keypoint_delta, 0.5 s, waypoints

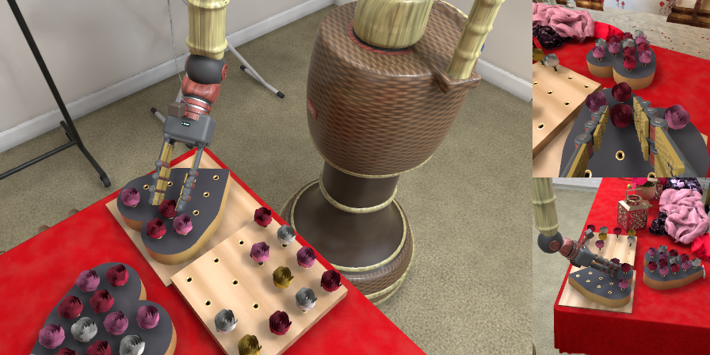R -191 653 502, -25 58 -78, -96 -4 28, 40. Camera 747, 0 76 65, 100 0 0

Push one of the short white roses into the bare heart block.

R532436474511498496497499499
